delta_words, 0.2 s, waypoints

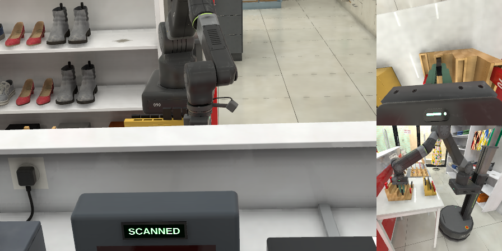R 6 670 1346, 0 100 0, -12 0 -99, 11. Base. Camera 751, -2 40 92, 100 5 0

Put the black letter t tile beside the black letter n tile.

R left 1 up 13 away 1 close 4 B500500500
